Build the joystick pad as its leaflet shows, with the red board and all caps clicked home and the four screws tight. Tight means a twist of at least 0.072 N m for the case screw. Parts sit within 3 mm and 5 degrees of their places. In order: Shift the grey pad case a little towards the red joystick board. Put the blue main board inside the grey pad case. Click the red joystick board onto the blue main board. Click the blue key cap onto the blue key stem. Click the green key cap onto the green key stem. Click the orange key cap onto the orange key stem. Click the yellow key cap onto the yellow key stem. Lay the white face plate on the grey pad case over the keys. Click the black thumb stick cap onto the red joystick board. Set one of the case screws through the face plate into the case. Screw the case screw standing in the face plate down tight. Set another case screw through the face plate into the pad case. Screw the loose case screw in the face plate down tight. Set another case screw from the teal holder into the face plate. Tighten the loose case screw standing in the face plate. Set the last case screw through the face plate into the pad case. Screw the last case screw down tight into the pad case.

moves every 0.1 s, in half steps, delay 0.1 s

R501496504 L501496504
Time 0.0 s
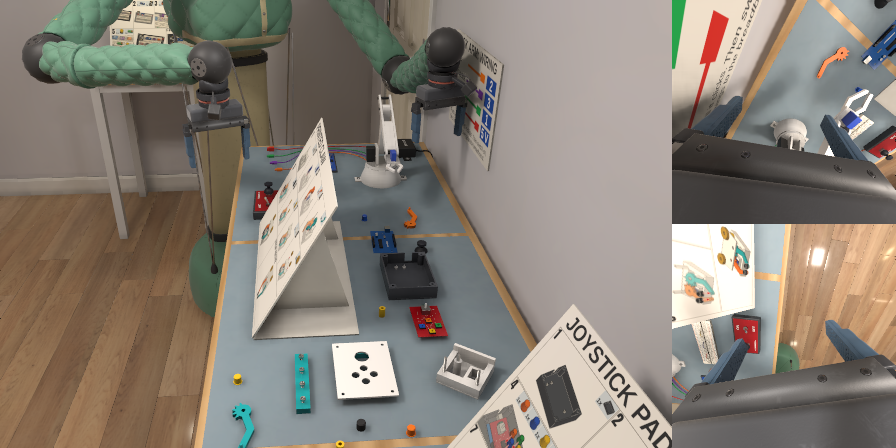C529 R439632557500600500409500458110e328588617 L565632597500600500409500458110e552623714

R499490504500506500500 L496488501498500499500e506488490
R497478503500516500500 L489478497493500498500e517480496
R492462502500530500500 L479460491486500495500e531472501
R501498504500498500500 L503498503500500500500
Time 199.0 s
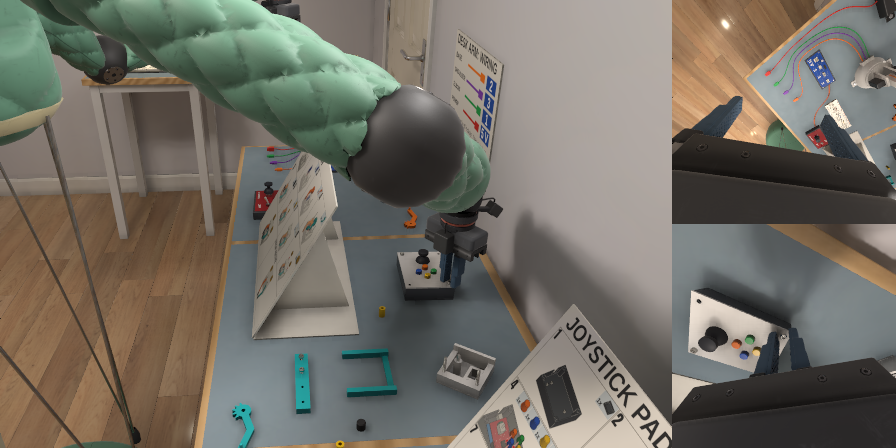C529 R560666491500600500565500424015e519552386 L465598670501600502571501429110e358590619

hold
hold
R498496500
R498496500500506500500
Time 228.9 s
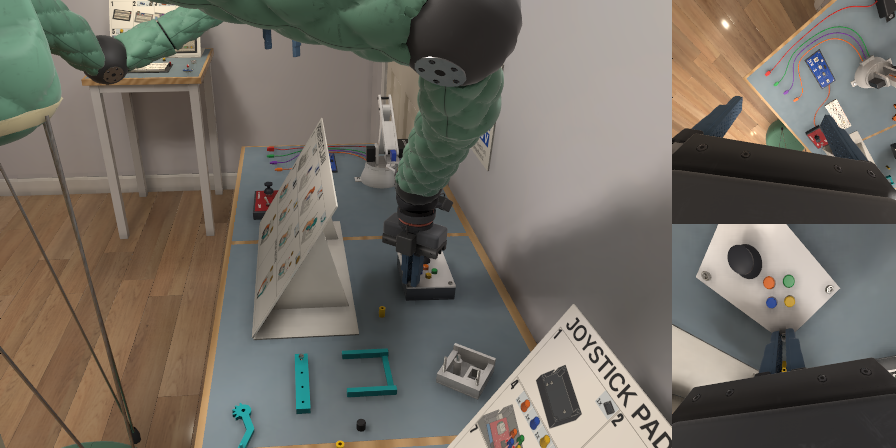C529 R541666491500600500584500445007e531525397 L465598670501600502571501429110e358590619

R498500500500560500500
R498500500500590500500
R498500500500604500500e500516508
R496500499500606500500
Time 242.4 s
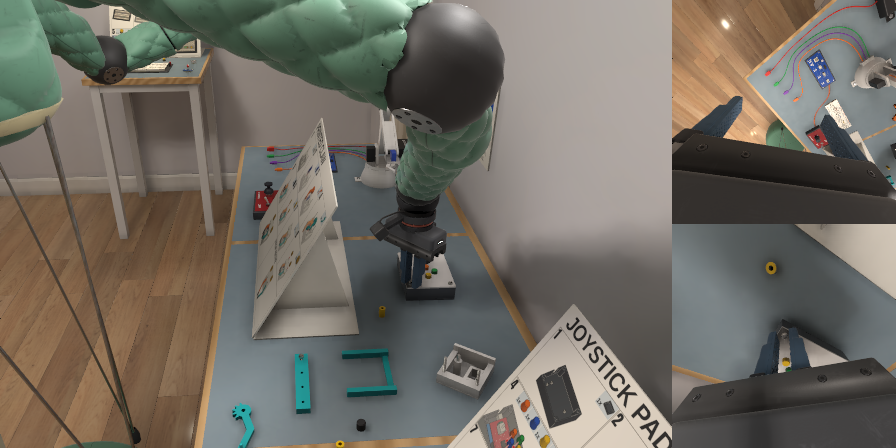C529 R541666490500600500415500553015e527534390 L465598670501600502571501429110e358590619

R498496500500394500500
R496496499500392500500
R496498499500392500500
R498496500500396500500e511494526
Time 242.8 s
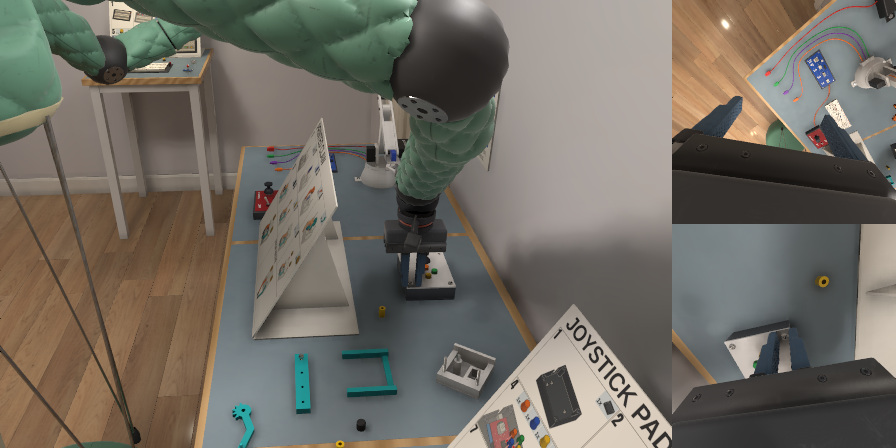C529 R541666490500600500406500465015e528532391 L465598670501600502571501429110e358590619

R498496499500396500500
R498496500500392500500
R496496499500394500500
R496496501500392500500e511492526
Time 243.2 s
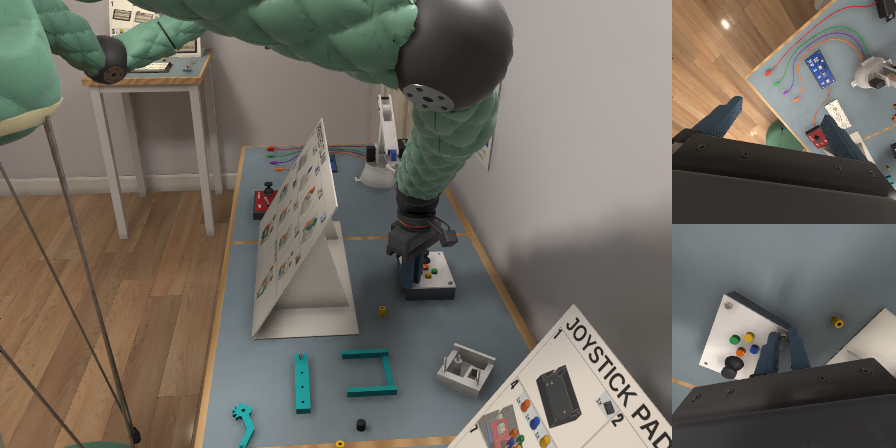C529 R541666490500600500460500408015e529529393 L465598670501600502571501429110e358590619

R498496499500392500500
R498496500500394500500
R498498499498396500500
R498496499500396500500e508496525
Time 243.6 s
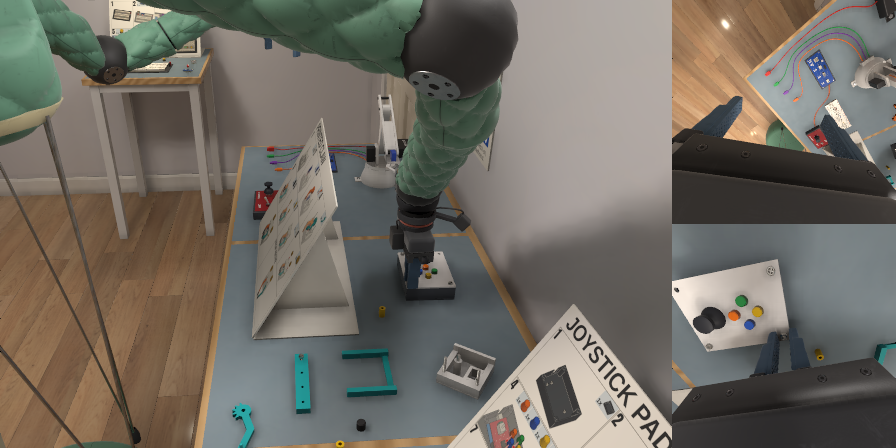C529 R541666490500600500540500408015e530527395 L465598670501600502571501429110e358590619

R498496499500394500500
R496496499500404498500
R496496501500442498500
R496496499500482500500
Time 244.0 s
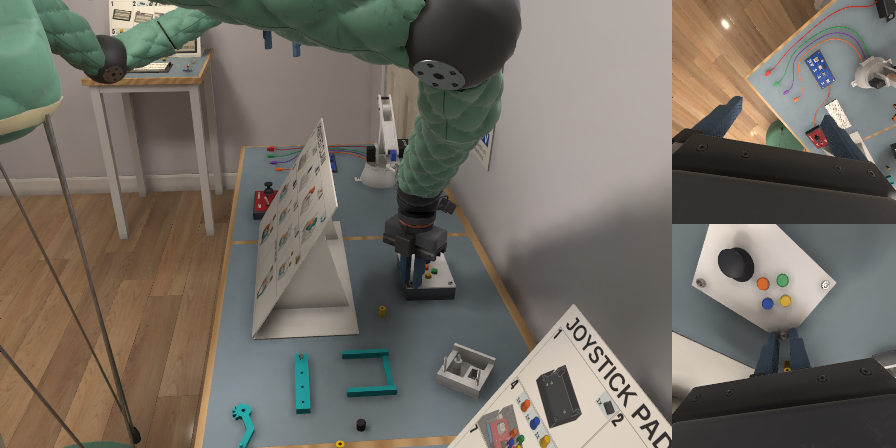C529 R541666490500600500588500452015e530525396 L465598670501600502571501429110e358590619

hold
hold
R498496500500502500485
Re507500521
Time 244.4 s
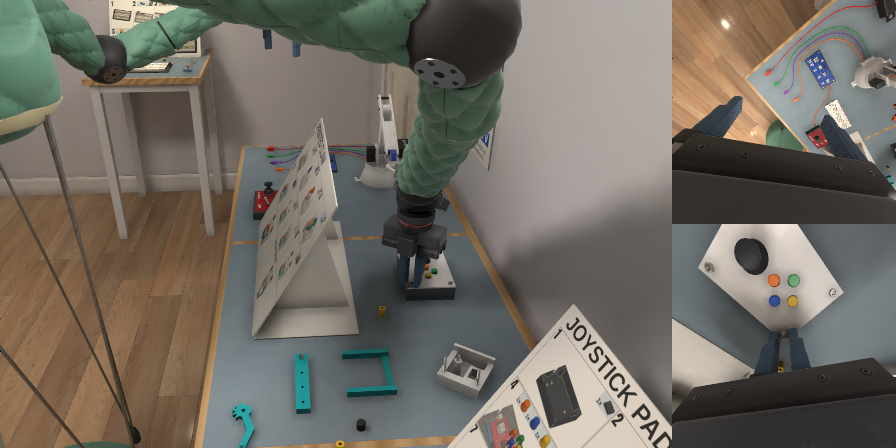C529 R541666490500600500588500453015e530525396 L465598670501600502571501429110e358590619

hold
hold
R498496499500502500500
R498496499500512500500
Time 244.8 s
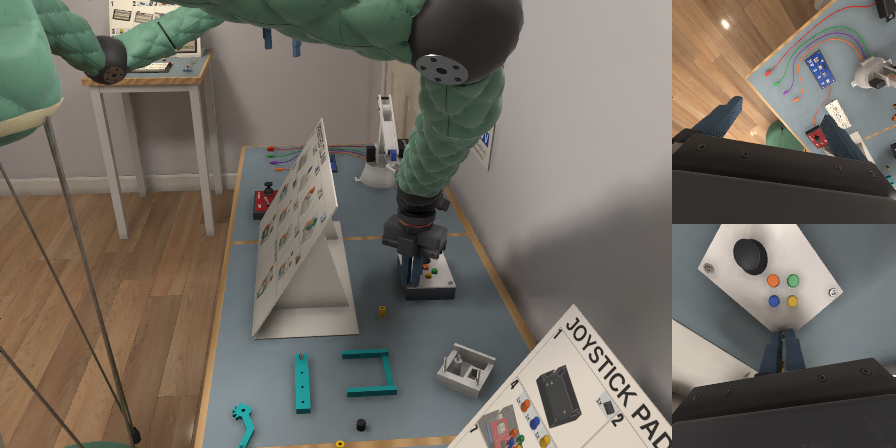C529 R541666490500600500588500452007e531525397 L465598670501600502571501429110e358590619

R498496499500530498500
R496496499500562500500
R496496501500592500500
R498498500500604500500e500516510
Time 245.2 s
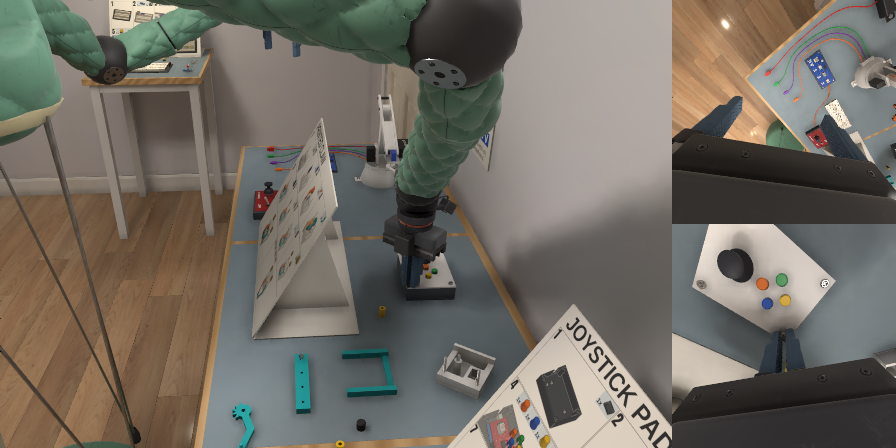C529 R541666490500600500566500425007e530526395 L465598670501600502571501429110e358590619

R498496500500608500500
R498496499500604500500
R498498499500606500500
R498496499500608500500e500514508
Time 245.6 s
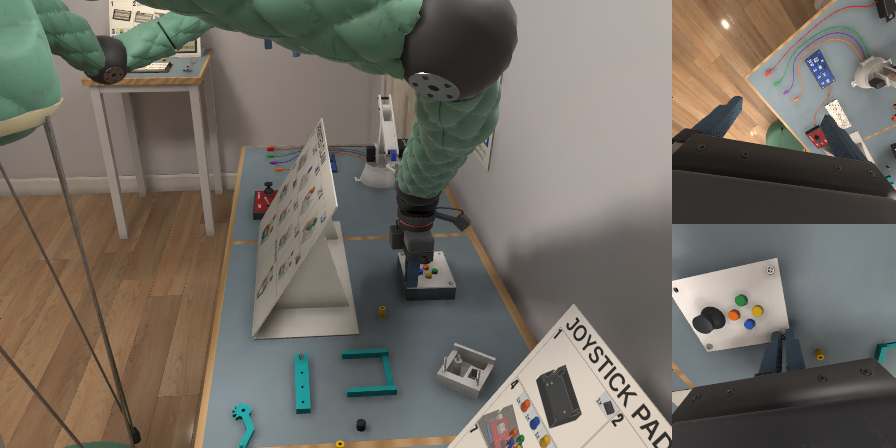C529 R541666490500600500491500400007e529529393 L465598670501600501571501429110e358590619

R496496499500606500500
R496496501500604500500
R498498500500608498500e500514510
R498496499500604498500
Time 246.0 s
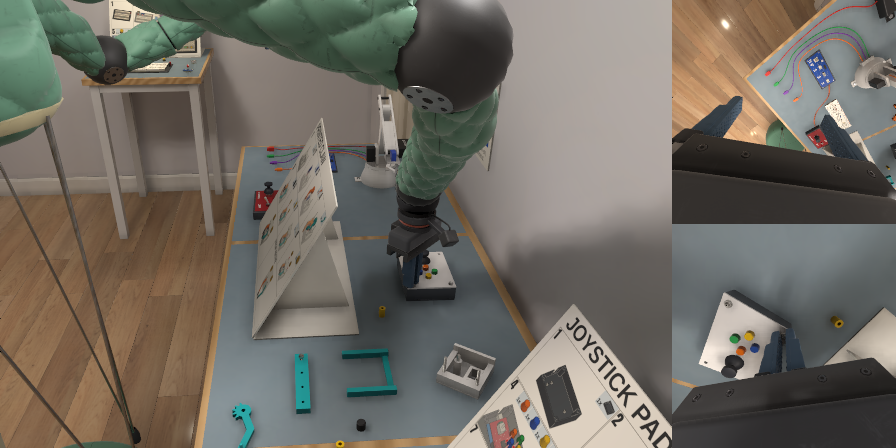C529 R541666490500600500421500439007e528531392 L465598670501600502571501429110e358590619

R496496499500604500500
R496498501500608500500
R498496500500606500500e500514510
R498496500500608500500
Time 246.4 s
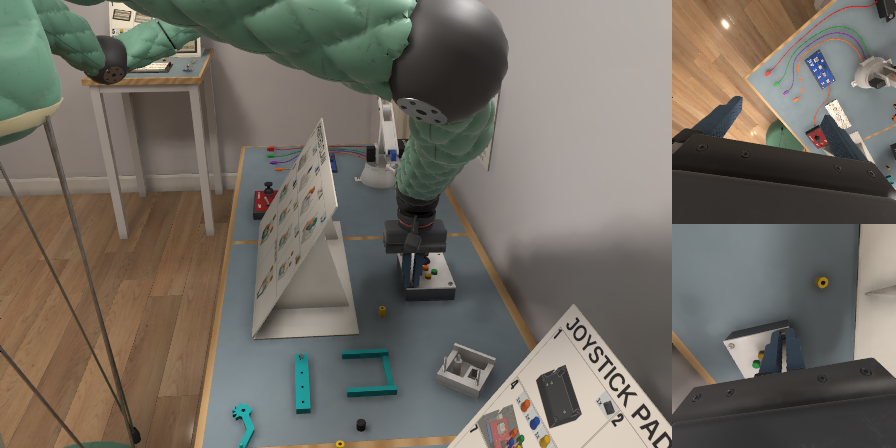C529 R541666490500600500403500525007e527533391 L465598670501600502571501429110e358590619

R496496501500608500500
R496498499500604498500
R498496499500606498500e500514508
R498496499500604500500
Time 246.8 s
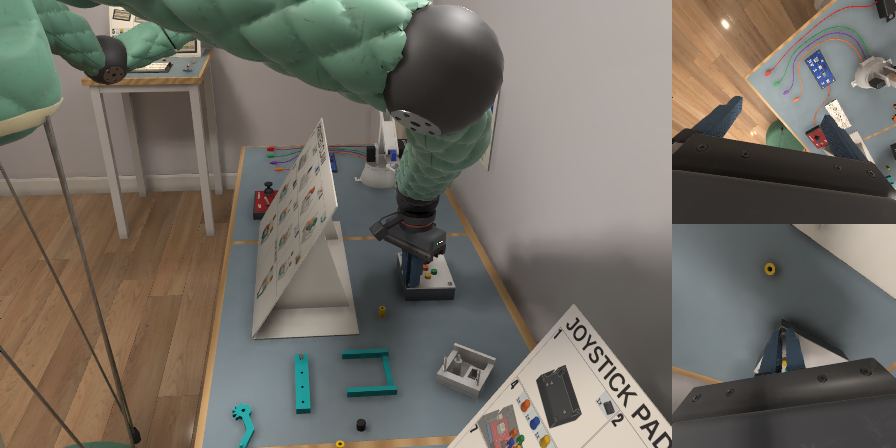C529 R541666490500600500443500582007e526535389 L465598670501600501571501429110e358590619

R498496500500608500500
R498498500500606500500e498518509
R498496500500606500500
R498496500500606500500
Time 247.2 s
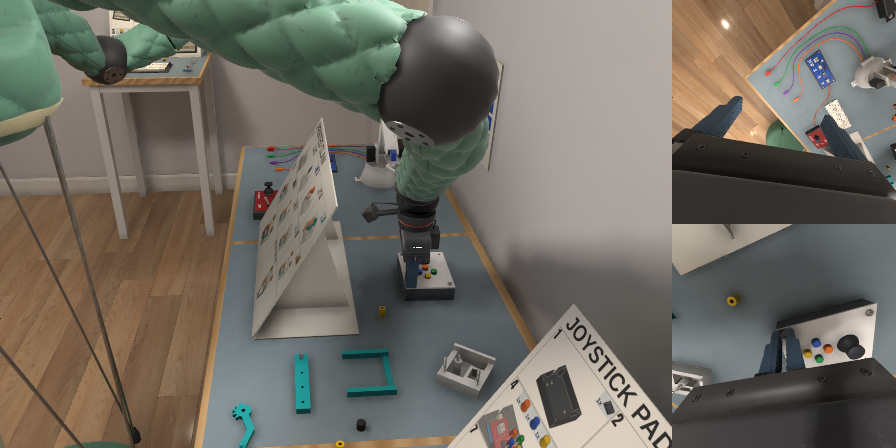C529 R541666490500600500521500598007e525537388 L465598670501600502571501429110e358590619

R496498499500606500500e500514508
R496498499500606500500
R498496500500596500500
R498496500500556500500
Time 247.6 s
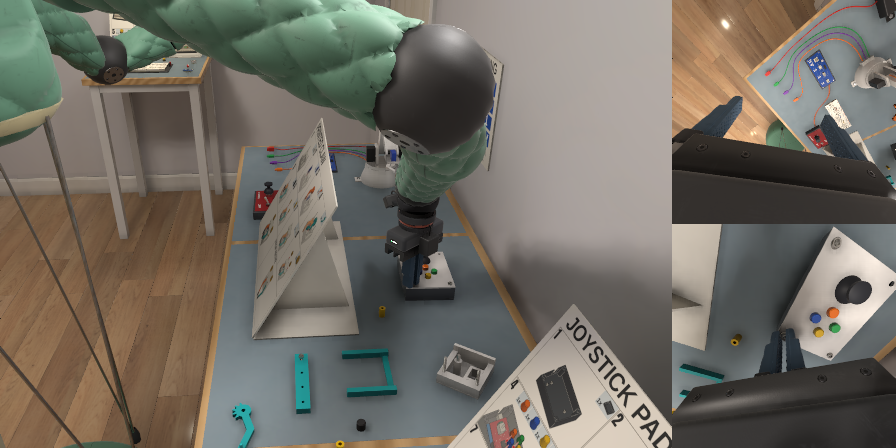C529 R541666490500600500589500545007e524539386 L465598670501600501571501429110e358590619

hold
hold
R496496499500500498510
R496496499500500498508
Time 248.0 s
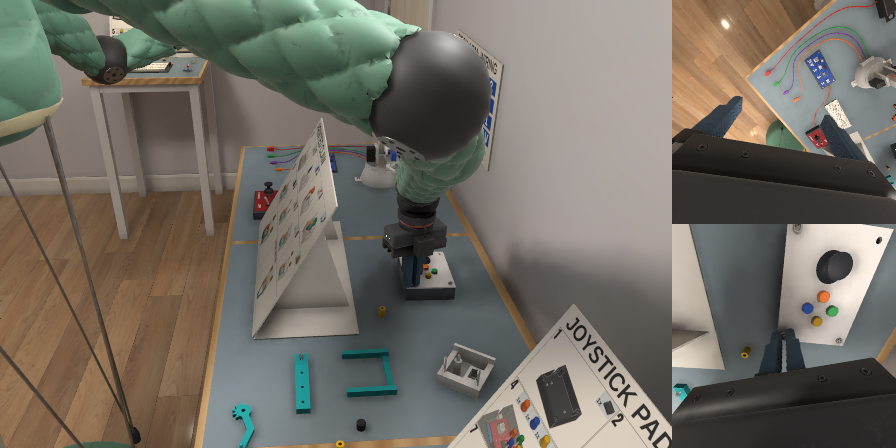C529 R541666490500600500593500538007e523540386 L465598670501600502571501429110e358590619

hold
hold
hold
R498498500500492500500
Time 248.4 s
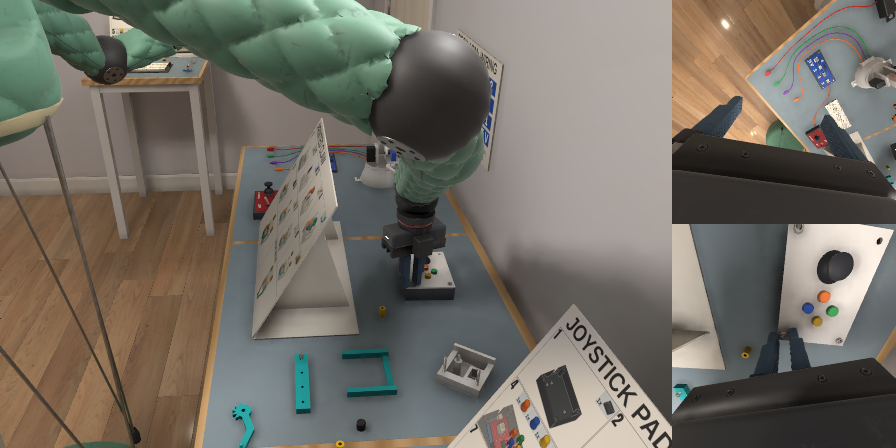C529 R541666490500600500593500538015e523540386 L465598670501600502571501429110e358590619

R498498500500482500500
R498496500500454500500
R498496500500420500500e509496520
R498496499500402500500
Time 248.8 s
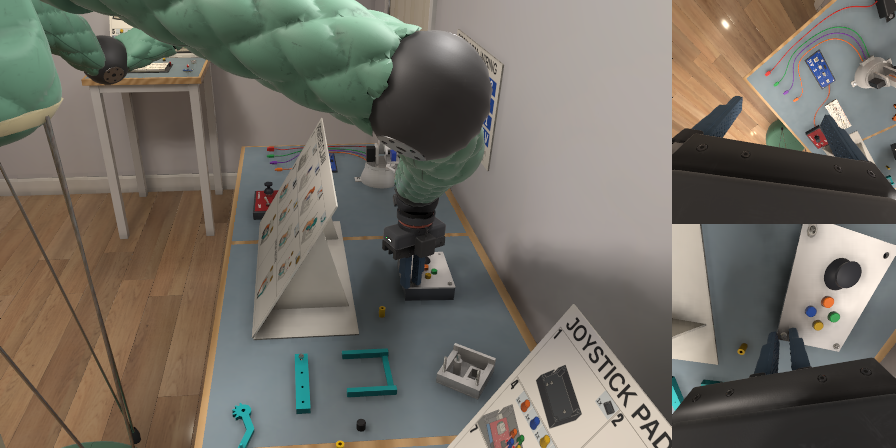C529 R541666490500600500579500561015e524539387 L465598670501600502571501429110e358590619

R496496499500396500500
R496498499500394500500e509498520
R498496500500392500500
R498494500500394498500
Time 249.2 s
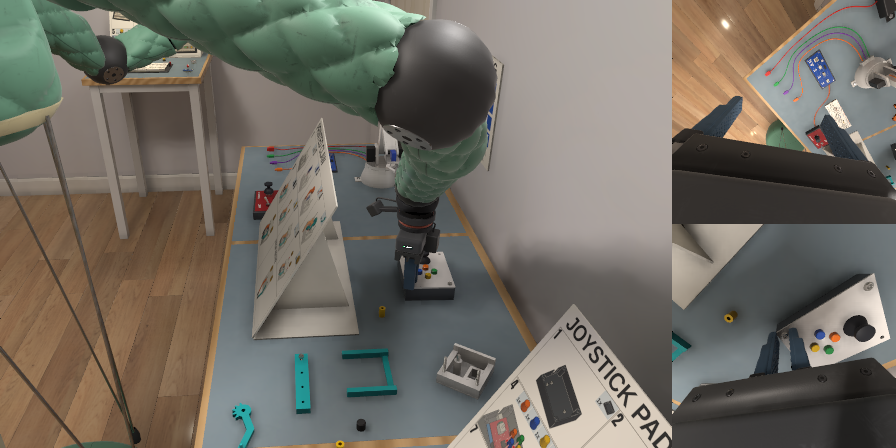C529 R541666490500600500512500599015e525537388 L465598670501600502571501429110e358590619

R496496499500394500500e509496520
R498496499500392500500
R498496500500394500500
R498496500500394500500e510494522
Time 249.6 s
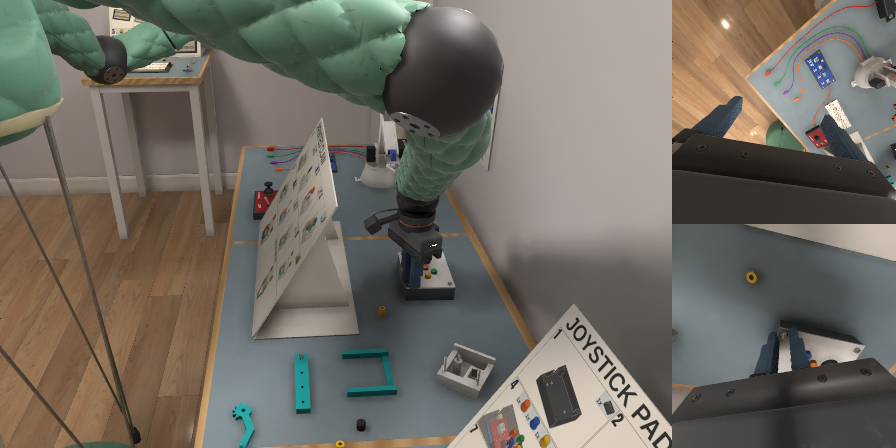C529 R541666490500600500436500577015e526535389 L465598670501600502571501429110e358590619

R498498500500394500500
R498496500500394500500
R496496499500394500500
R496496499500394500500e510494522
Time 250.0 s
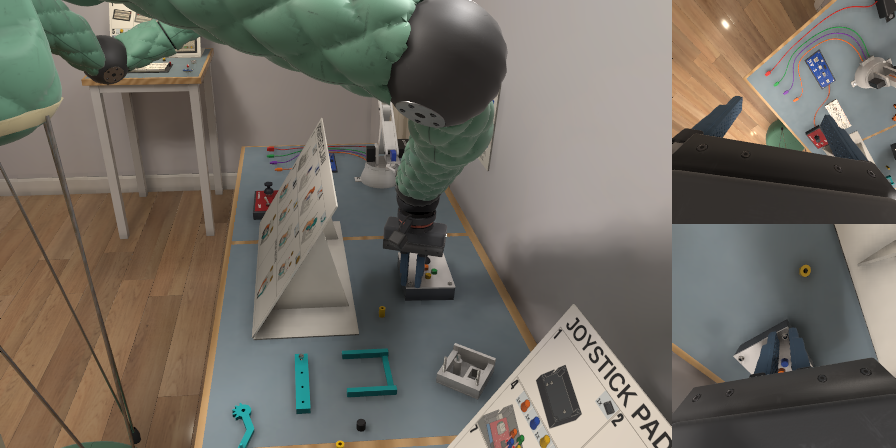C529 R541666490500600500400500506015e527533391 L465598670501600502571501429110e358590619

R496496499500392500500
R498496500500392500500
R498496500500394500500e507498521
R496496501500396500500
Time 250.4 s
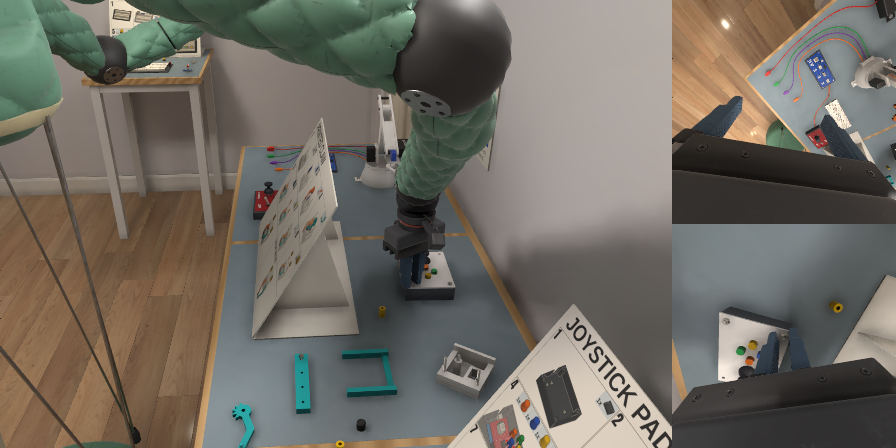C529 R541666490500600500427500432015e528530393 L465598670501600502571501429110e358590619

R496496501500392500500e511494526
R498498499500394500500
R498496500500394500500
R498496499500396500500e508496523
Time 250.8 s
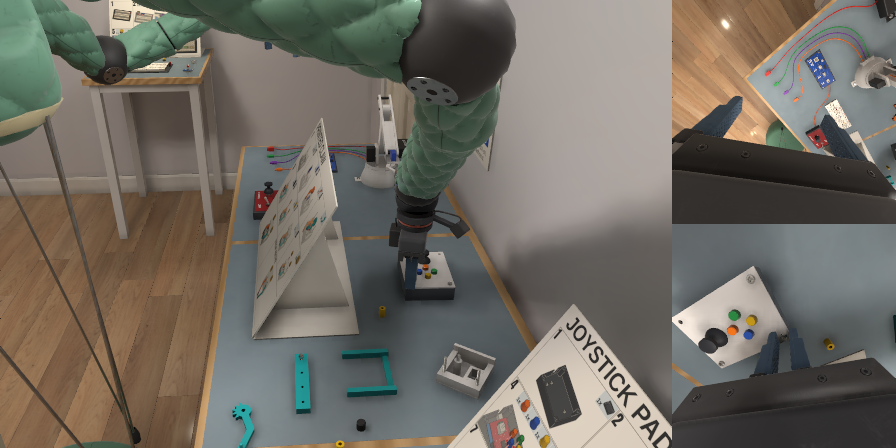C529 R541666490500600500500500400015e529528394 L465598670501600502571501429110e358590619

R498496499500394500500
R498496499500396500500e512490530
R496496499500394500500
R498494500500420500500
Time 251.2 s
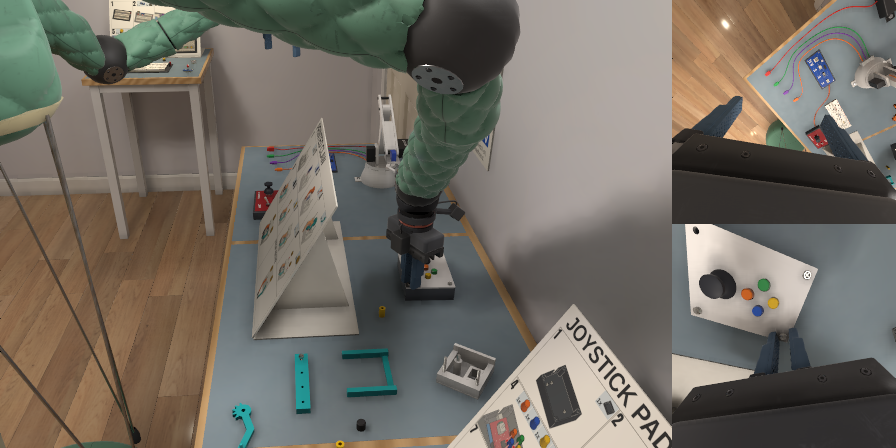C529 R541666490500600500572500431015e531525397 L465598670501600502571501429110e358590619

R498496500500466500500
R498498500500492498500
R496498499
hold
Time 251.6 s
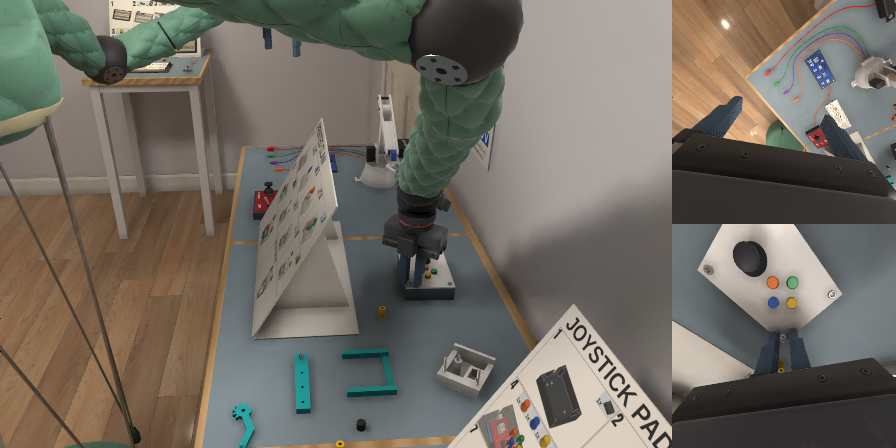C529 R541666490500600500588500452015e531525397 L465598670501600502571501429110e358590619

R498496499500502500485
hold
hold
hold
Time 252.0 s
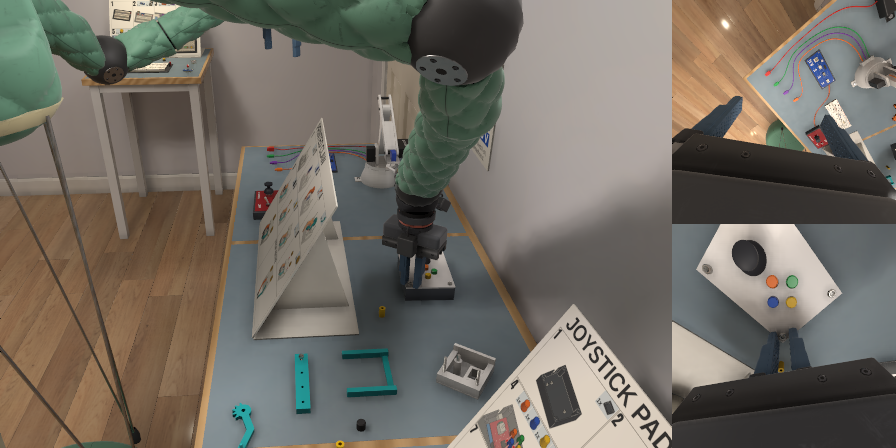C529 R541666490500600500587500451008e531525397 L465598670501600502571501429110e358590619

hold
R496496501500506500500
R496496501500518500500
R496496501500546500500
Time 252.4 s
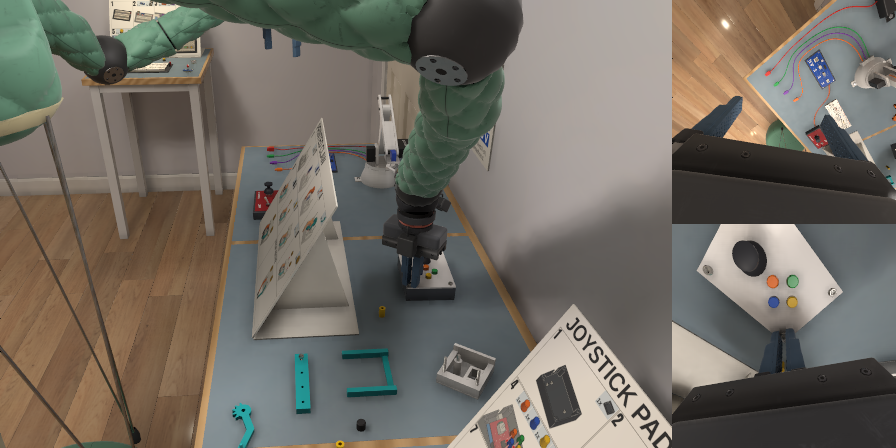C529 R541666490500600500584500446007e531525397 L465598670501600502571501429110e358590619

R498496499500580500500
R498496499500600500500e500514508
R498496499500606500500
R498496500500606500500
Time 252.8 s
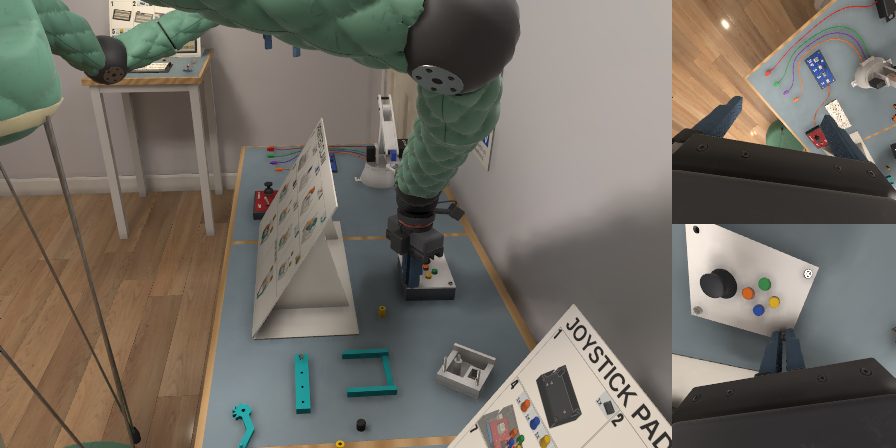C529 R541666490500600500539500408007e530527395 L465598670501600502571501429110e358590619

R496498499500604500500
R496496499500606500500e500516508
R496496499500608500500
R498496500500608500500
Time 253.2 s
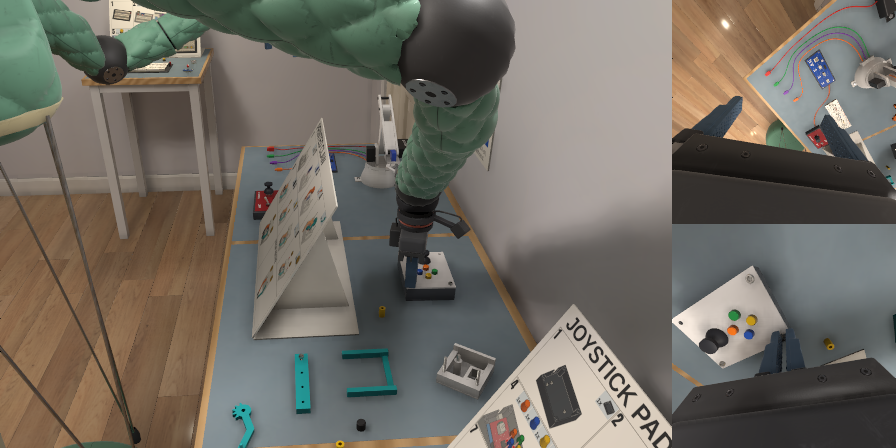C529 R541666490500600500460500409007e529530393 L465598670501600502571501429110e358590619

R498496500500604498500e500514510
R498496500500606498500
R496496501500606500500
R496498499500608500500
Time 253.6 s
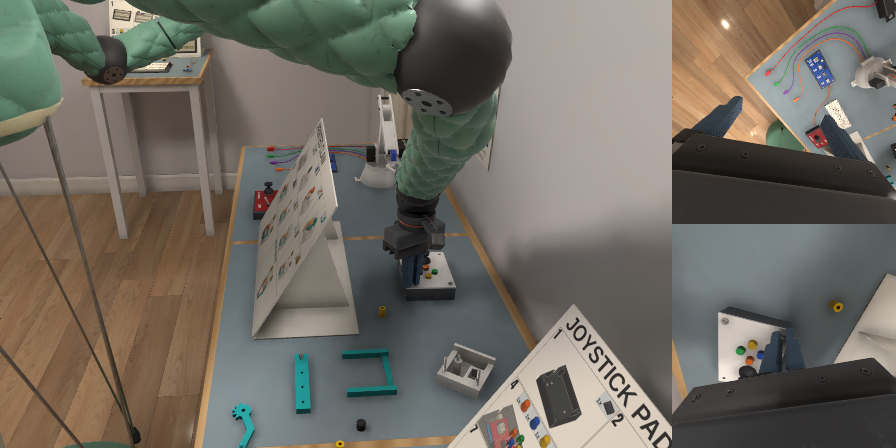C529 R541666490500600500406500467007e528532391 L465598670501600502571501429110e358590619

R496496499500606500500e500512508
R498496499500608498500
R498496500500604498500
R498496500500606500500
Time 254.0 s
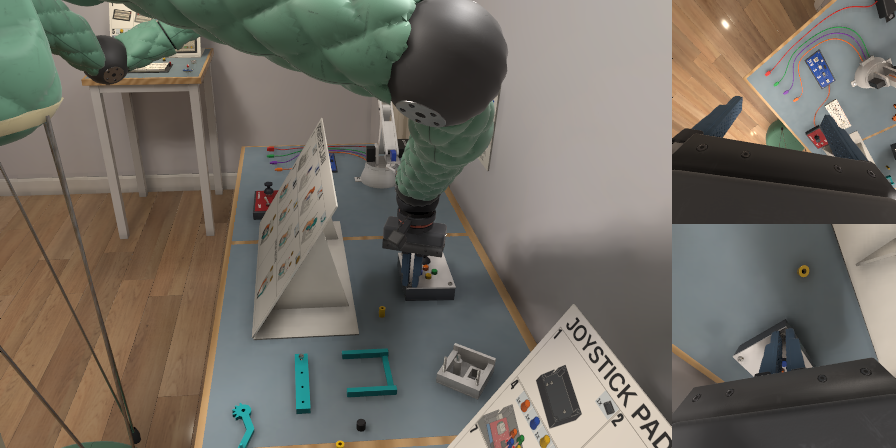C529 R541666490500600500411500546007e526534390 L465598670501600502571501429110e358590619

R498496500500604500500e500514508
R498498499500604498500
R498496500500606498500
R496496501500608500500e498516509
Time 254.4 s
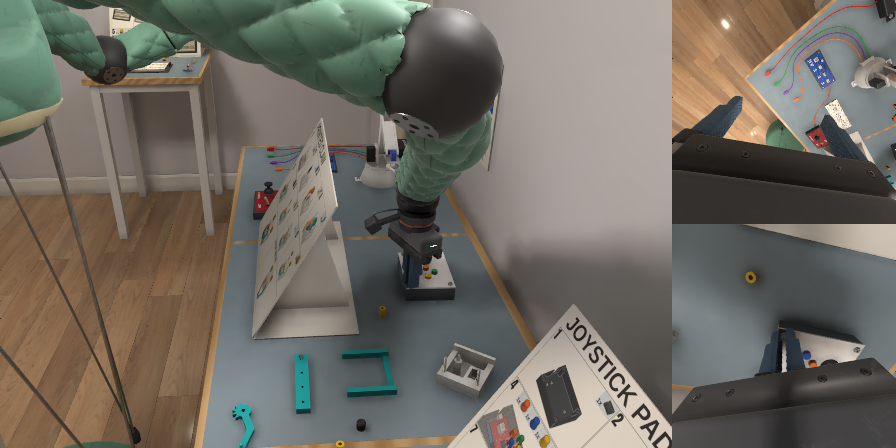C529 R541666490500600500473500596007e525536388 L465598670501600502571501429110e358590619

R496496499500606500500
R498496499500606500500
R498498499500606500500e500516508
R498496500500606500500
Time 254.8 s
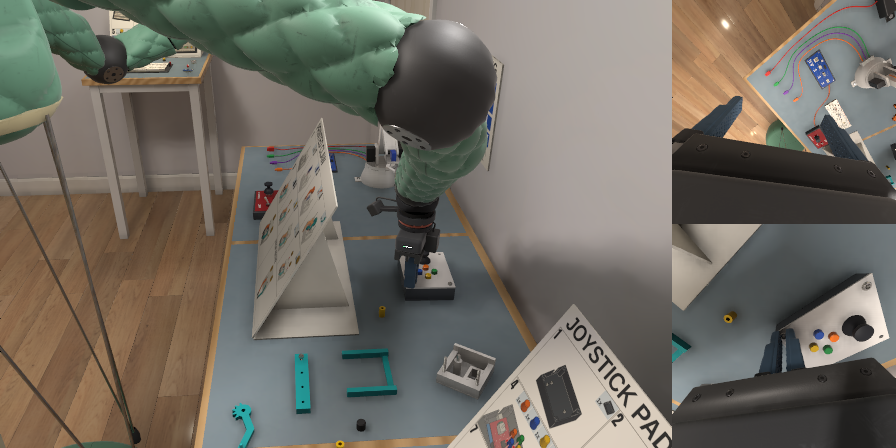C529 R541666490500600500560500580007e524538387 L465598670501600502571501429110e358590619

R496496501500606500500
R496496499500578500500
R498496499498536500500
hold
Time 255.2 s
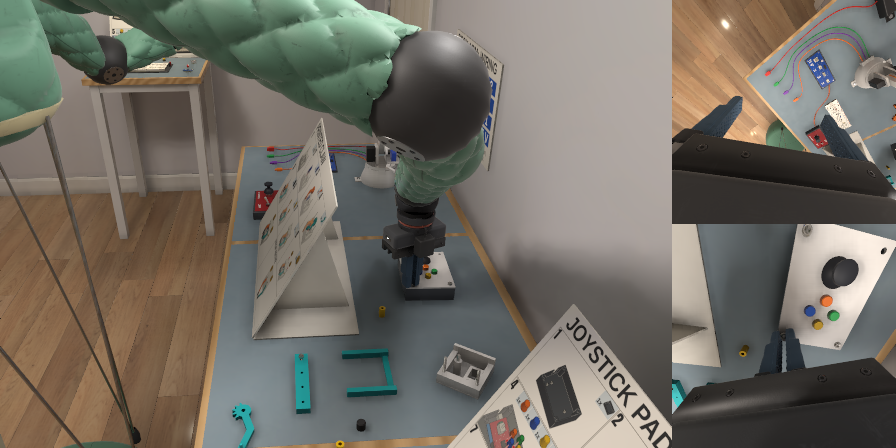C529 R541666490500600500593500538007e523540386 L465598670501600502571501429110e358590619

hold
R498498500500500500510
R498496500500500500508
hold
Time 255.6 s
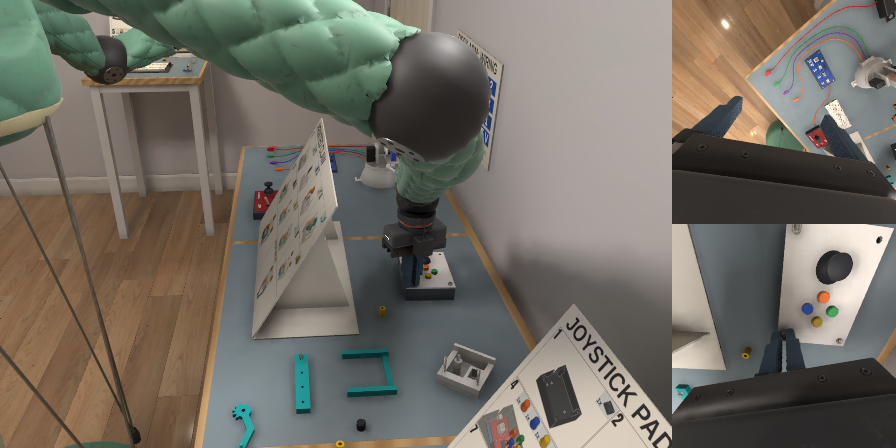C529 R541666490500600500593500536017e523540386 L465598670501600502571501429110e358590619

hold
R496498499500496500500
R496498499500488500500
R498496500500472500500e506500517
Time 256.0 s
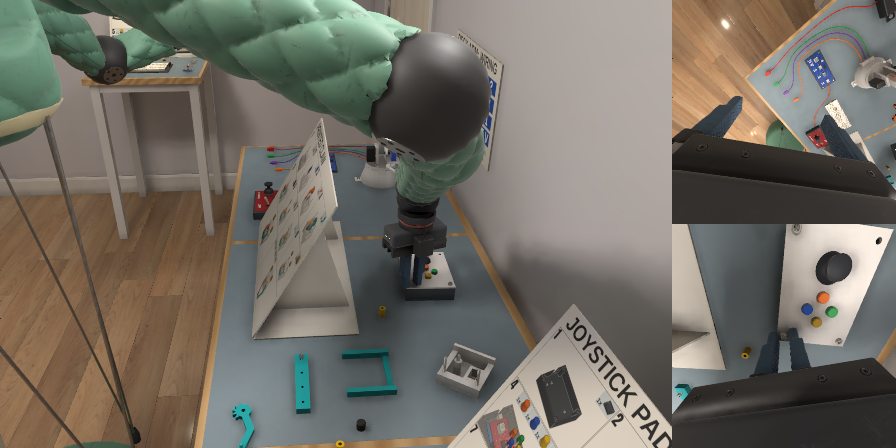C529 R541666490499600500591501540015e523540386 L465598670501600502571501429110e358590619

R498496500500436500500
R498496500500406498500
R496498499500396500500e509498518
R496494499500394500500
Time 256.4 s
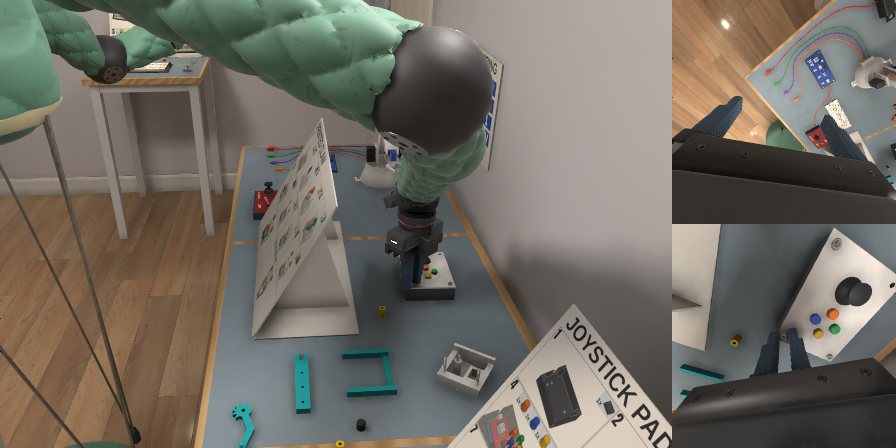C529 R541667490500600499559500581015e524538388 L465598670501600502571501429110e358590619

R498496499500394500500
R498496499500392500500e509496520
R498496500502394500500
R498496500502394500500
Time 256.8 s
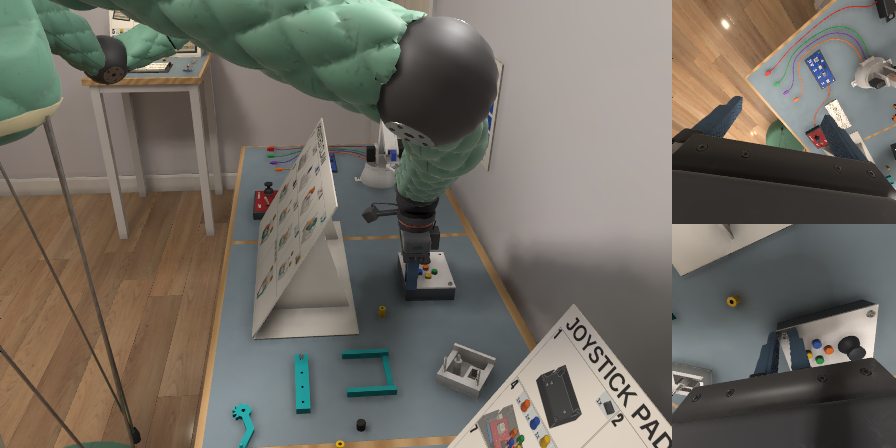C529 R541666490500600500482500598015e525536389 L465598670501600502571501429110e358590619

R498496499500392500500e510496522
R496496499500394500500
R498496500500392500500
R496498499500392500500e510496522
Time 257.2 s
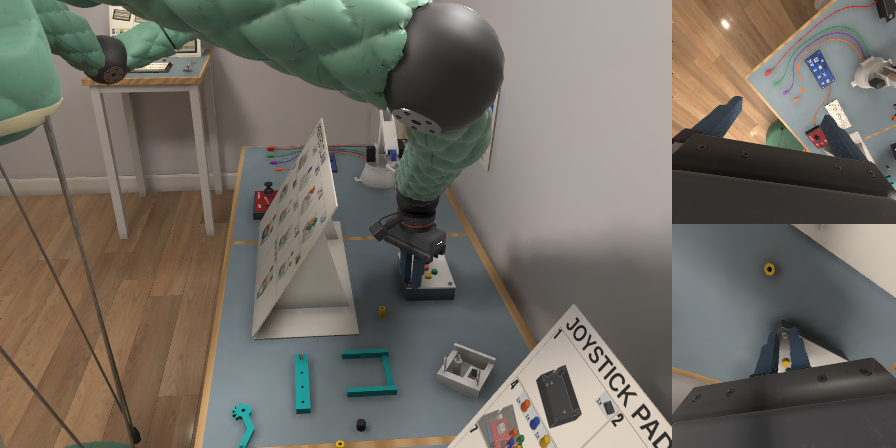C529 R541666490500600500416500554015e526534390 L465598670501600502571501429110e358590619

R498496500500394500500
R498496500500394500500
R496496499500394500500e507498521
R496496499500394500500
